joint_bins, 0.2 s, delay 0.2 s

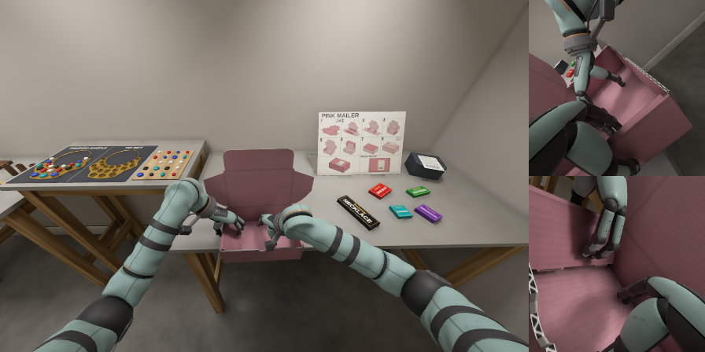R joints 51 30 -47 102 56 -82 63, 513 -18 14, -2 10 -99, 89 46 3, 81, tips 13 -7 103, 18 89 104, 3 90 105. L joints 43 21 -12 94 98 -118 -4, 504 105 42, -1 3 -100, -16 99 3, 43, tips 13 -16 104, 18 -70 106, 3 -73 105. Torso joints 210. Base. Camera 169 -2 544, 78 -2 -62, -2 -100 0

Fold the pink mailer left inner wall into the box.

128 128 128 128 128 128 128 253 128 128 128 128 128 128 128 128 128 126 129 130 130 128 129 126 126 128 127 128 128 127 129 128 128 128 128 128 128 128
